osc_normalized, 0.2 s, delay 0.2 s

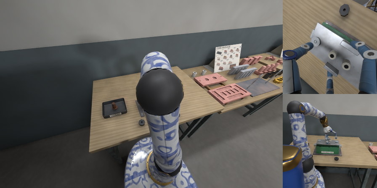R 433 -162 154, -1 -36 -93, 1 93 -36, 111, tips 0 -57 147, 57 33 146, -57 33 146. Base. Head -18 46. Camera 18 126 604, 66 -21 -72, -31 -95 0

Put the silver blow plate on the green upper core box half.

[0.000, 0.003, -0.033, 0.000, 0.000, 0.000, -0.34, 0.000, 0.000, 0.000, 0.000, 0.000, 0.000, 0.000, 0.000, 0.000, 0.000, 0.000, 0.000, 0.000, 0.000]
